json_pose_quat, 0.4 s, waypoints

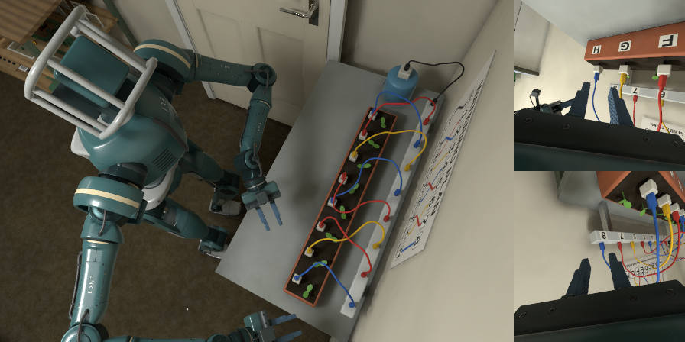R 541 -406 1018, 75 43 -50, -49 87 1, 30. L 432 -139 971, 48 -71 -51, 83 56 1, 30. Base. Camera 575 -380 2026, -20 35 -92, 97 21 -13
{"right": {"position": [0.541, -0.406, 1.018], "rotation": [0.483, -0.217, 0.838, 0.130], "gripper": 0.030}, "left": {"position": [0.432, -0.139, 0.971], "rotation": [0.439, 0.411, 0.765, -0.230], "gripper": 0.030}, "base": [0.000, 0.000, 0.000]}

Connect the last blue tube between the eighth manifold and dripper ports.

{"done": true}
